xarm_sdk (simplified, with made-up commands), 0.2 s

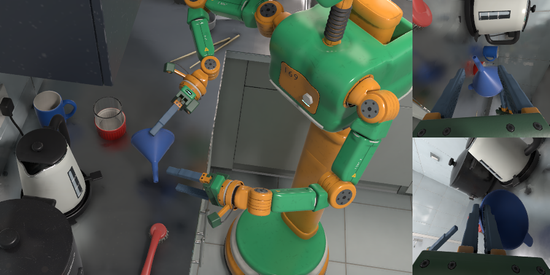R 444 -176 989, 94 21 -28, -14 -51 -85, 7. L 468 -41 954, 40 -86 -32, 21 -25 94, 60. Camera 889 555 2071, -40 -47 -79, -80 60 4
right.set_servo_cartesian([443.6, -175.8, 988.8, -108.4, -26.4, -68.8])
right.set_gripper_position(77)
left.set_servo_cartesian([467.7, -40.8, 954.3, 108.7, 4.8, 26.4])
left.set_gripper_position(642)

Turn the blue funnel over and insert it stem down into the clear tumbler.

right.set_servo_cartesian([447.7, -180.6, 994.2, -115.2, -33.4, -64.9])
right.set_gripper_position(0)
left.set_servo_cartesian([466.1, -38.8, 954.9, 108.7, 4.8, 26.4])
